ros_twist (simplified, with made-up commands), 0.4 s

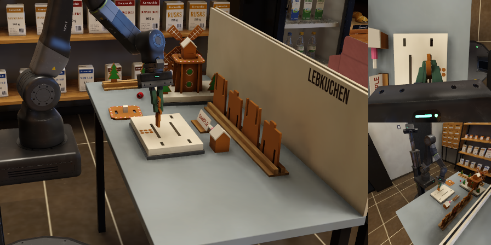R 438 -78 136, 3 -36 -93, -100 -7 0, 8. Base. Camera -9 -1570 775, 31 86 -40, 95 -32 4

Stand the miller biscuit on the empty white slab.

twist: {linear: {x: -0.011, y: -0.152, z: -0.006}, angular: {x: -0.01, y: 0.00, z: -0.18}}
gripper: {position: 0.008}
cmd_vel: {linear: {x: 0.000, y: 0.000}, angular: {z: 0.000}}
